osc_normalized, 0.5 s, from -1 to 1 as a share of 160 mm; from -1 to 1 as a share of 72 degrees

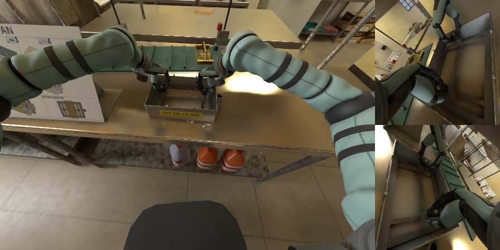R 564 -104 957, -1 -1 -100, 80 60 -1, 22, tips 11 22 104, 20 57 105, 6 57 105. L 588 65 957, 0 1 -100, -68 73 1, 22, tips 13 -21 104, 20 -56 105, 6 -56 105. Base. Camera 181 -5 1286, 56 -5 -83, -6 -100 1

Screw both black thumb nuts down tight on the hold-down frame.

[0.003, 0.001, -0.001, 0.003, -0.003, -0.777, 0.82, 0.004, -0.004, 0.001, 0.000, 0.000, 0.000, 0.000, 0.000, 0.000, 0.002, 0.000, 0.001, -0.004, 0.000, -0.779, 0.81, 0.000, 0.010, 0.005, -0.001, -0.001, 0.006, 0.000, 0.000, 0.000, 0.000, 0.000, 0.000]
